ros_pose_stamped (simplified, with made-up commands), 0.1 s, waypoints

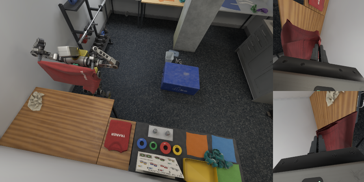R 239 -303 1343, 81 0 -58, -58 0 -81, 3. L 242 315 1342, 81 -1 -58, 58 0 81, 4. Base. Camera 993 904 2361, -48 -6 -87, -17 99 2
right_pose: {position: {x: 0.2393, y: -0.3031, z: 1.3427}, orientation: {x: -0.627, y: 0.631, z: -0.324, w: 0.323}}
right_gripper: {position: 0.0034}
left_pose: {position: {x: 0.2419, y: 0.3150, z: 1.3421}, orientation: {x: 0.630, y: 0.627, z: 0.321, w: 0.326}}
left_gripper: {position: 0.0045}
base: {forward: 0.0000, left: 0.0000, turn_left: 0.000}

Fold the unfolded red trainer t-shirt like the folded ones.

right_pose: {position: {x: 0.2393, y: -0.3031, z: 1.3216}, orientation: {x: -0.626, y: 0.631, z: -0.325, w: 0.323}}
right_gripper: {position: 0.0027}
left_pose: {position: {x: 0.2419, y: 0.3150, z: 1.3201}, orientation: {x: 0.630, y: 0.627, z: 0.322, w: 0.326}}
left_gripper: {position: 0.0064}
base: {forward: -0.0003, left: 0.0000, turn_left: 0.000}
